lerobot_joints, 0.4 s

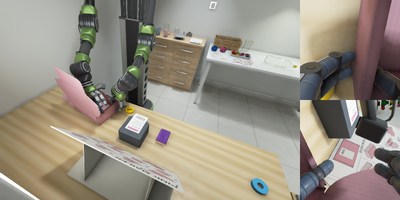R joints -28 35 35 24 -49 -51, 641 213 121, 37 86 -34, 13 32 94, 55, tips 0 -31 145, 12 41 147, -12 41 146. L joints 11 13 67 40 -92 64, 534 229 29, 10 -3 -99, -17 -99 2, 6, tips 0 21 145, 12 -1 146, -12 -2 145. Torso joints 707. Base. Camera 1028 607 619, -72 -26 -64, -39 92 7
{"right_j1.pos": -28.3, "right_j2.pos": 35.0, "right_j3.pos": 35.3, "right_j4.pos": 24.3, "right_j5.pos": -48.6, "right_j6.pos": -51.2, "right_grip.pos": 43, "right_thumb_x.pos": 0.0, "right_thumb_y.pos": -31.2, "right_thumb_z.pos": 145.2, "right_index_x.pos": 11.5, "right_index_y.pos": 40.8, "right_index_z.pos": 146.9, "right_middle_x.pos": -11.5, "right_middle_y.pos": 40.8, "right_middle_z.pos": 146.4, "left_j1.pos": 10.8, "left_j2.pos": 13.1, "left_j3.pos": 67.5, "left_j4.pos": 40.0, "left_j5.pos": -91.7, "left_j6.pos": 64.4, "left_grip.pos": 5, "left_thumb_x.pos": 0.0, "left_thumb_y.pos": 21.1, "left_thumb_z.pos": 145.5, "left_index_x.pos": 11.5, "left_index_y.pos": -1.4, "left_index_z.pos": 146.4, "left_middle_x.pos": -11.5, "left_middle_y.pos": -2.2, "left_middle_z.pos": 144.6, "t1.pos": 706.5, "forward.pos": 0.0, "left.pos": 0.0, "turn_left.pos": 0.0}

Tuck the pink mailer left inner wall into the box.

{"right_j1.pos": -27.8, "right_j2.pos": 36.1, "right_j3.pos": 29.5, "right_j4.pos": 26.7, "right_j5.pos": -44.9, "right_j6.pos": -55.0, "right_grip.pos": 78, "right_thumb_x.pos": 0.0, "right_thumb_y.pos": -75.1, "right_thumb_z.pos": 140.0, "right_index_x.pos": 11.5, "right_index_y.pos": 40.6, "right_index_z.pos": 147.0, "right_middle_x.pos": -11.5, "right_middle_y.pos": 40.1, "right_middle_z.pos": 146.6, "left_j1.pos": 10.9, "left_j2.pos": 13.4, "left_j3.pos": 67.1, "left_j4.pos": 40.0, "left_j5.pos": -92.0, "left_j6.pos": 64.4, "left_grip.pos": 11, "left_thumb_x.pos": 0.0, "left_thumb_y.pos": 25.9, "left_thumb_z.pos": 145.9, "left_index_x.pos": 11.5, "left_index_y.pos": -6.2, "left_index_z.pos": 146.6, "left_middle_x.pos": -11.5, "left_middle_y.pos": -6.9, "left_middle_z.pos": 144.8, "t1.pos": 705.0, "forward.pos": 0.0, "left.pos": 0.0, "turn_left.pos": 0.0}
